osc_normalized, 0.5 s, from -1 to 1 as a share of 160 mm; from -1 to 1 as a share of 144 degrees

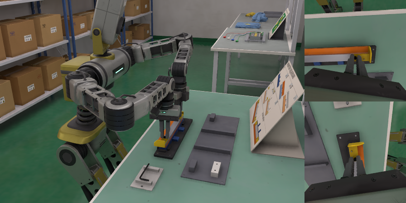R 346 -118 60, 0 0 -100, -100 -8 0, 9. L 350 83 60, 0 0 -100, 29 96 0, 9. Base. Camera 652 -1183 650, -29 88 -38, 95 31 -1

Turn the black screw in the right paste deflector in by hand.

[0.000, 0.000, 0.000, 0.000, 0.000, 0.000, 0.56, 0.000, 0.000, 0.000, 0.000, 0.000, -0.001, 0.56, 0.000, 0.000, 0.000]
